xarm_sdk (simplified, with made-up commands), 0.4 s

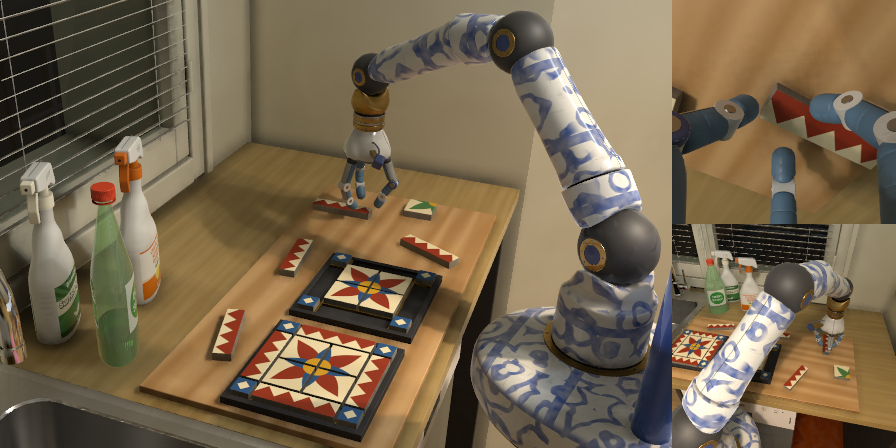R 580 -159 50, 0 0 -100, 97 25 0, 40, tips 0 -28 146, 24 14 147, -25 14 146. Base. Camera -154 1077 725, 48 -75 -45, -83 -56 4
arm.set_servo_cartesian([580.5, -159.3, 50.0, 179.8, -0.1, 104.7])
arm.set_gripper_position(239)
arm.move_thumb(0.0, -27.6, 146.5)
arm.move_index(24.4, 14.1, 146.7)
arm.move_middle(-24.6, 13.8, 146.4)
base.move(0.0, 0.0, 0.0)

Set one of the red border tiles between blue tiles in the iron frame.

arm.set_servo_cartesian([580.9, -158.5, 43.5, 179.7, 0.0, 104.7])
arm.set_gripper_position(242)
arm.move_thumb(0.0, -27.5, 146.9)
arm.move_index(24.5, 14.3, 146.7)
arm.move_middle(-25.4, 14.2, 146.1)
base.move(0.0, 0.1, 0.0)
